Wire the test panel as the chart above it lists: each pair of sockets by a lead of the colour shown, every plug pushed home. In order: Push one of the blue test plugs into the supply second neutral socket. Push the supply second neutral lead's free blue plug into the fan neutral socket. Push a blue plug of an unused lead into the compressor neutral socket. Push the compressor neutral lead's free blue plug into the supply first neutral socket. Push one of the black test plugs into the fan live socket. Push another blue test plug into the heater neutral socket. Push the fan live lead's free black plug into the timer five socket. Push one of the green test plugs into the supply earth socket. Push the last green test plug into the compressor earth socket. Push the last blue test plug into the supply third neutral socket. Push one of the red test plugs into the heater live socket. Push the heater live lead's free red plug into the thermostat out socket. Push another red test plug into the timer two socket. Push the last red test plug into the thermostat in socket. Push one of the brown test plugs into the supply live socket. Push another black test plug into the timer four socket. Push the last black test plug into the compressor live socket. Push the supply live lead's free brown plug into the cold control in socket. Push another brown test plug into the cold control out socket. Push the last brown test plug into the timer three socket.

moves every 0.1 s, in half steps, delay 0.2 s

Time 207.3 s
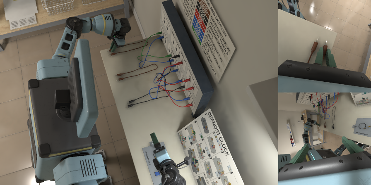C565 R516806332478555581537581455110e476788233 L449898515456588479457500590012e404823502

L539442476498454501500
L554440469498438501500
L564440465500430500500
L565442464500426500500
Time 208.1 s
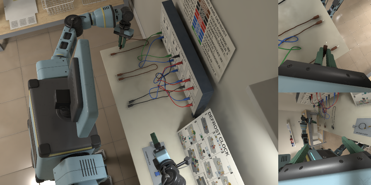C565 R516806332478555581537581455110e476788233 L470876504486588454404500529012e406819503

L562486486498424501500
L562484486500424500500
L562484486500424500500
L562486486499424498500
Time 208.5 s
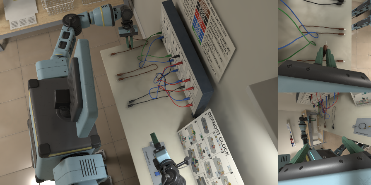C565 R516806332478555581537581455110e476788233 L484871500513588454404499472012e403818503

L565488486500424500500
L566490485498424501500e510490500
L572492483498426501500
L574496482500428500500
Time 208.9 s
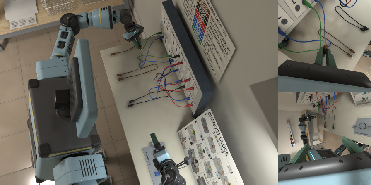C565 R516805332478555581537581455110e476788233 L499868497536588469435500424012e403817503

L576498481500428500500
L574496482499426498500
L570500483499430498500
L565504484500436500500
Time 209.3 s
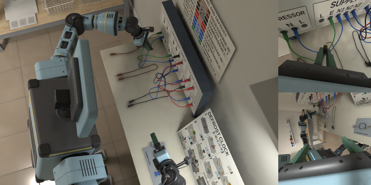C565 R516805332478555581537581455110e476788233 L515867493547588493485500401012e414817501

L551514492498454501500
L536524498500474500500e544502482
L521526502500488500500
L511516502
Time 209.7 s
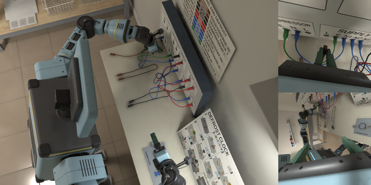C565 R516806332478555581537581455110e476788233 L528869491546588512525500403012e428818497

L504512502
hold
L500500500
hold
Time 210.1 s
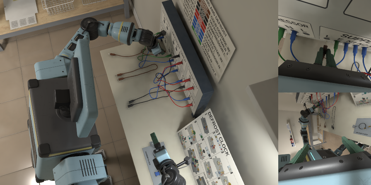C565 R516806332478555581537581455110e476788233 L530873491546588513528500404012e430819496

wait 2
L501502502
L503502500
L504502499
L506500501
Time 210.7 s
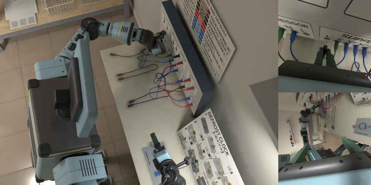C565 R516806332478555581537581455110e476788233 L531873492546588513528500404012e430819496

L507500502
L510500503
L511500504
L510500503
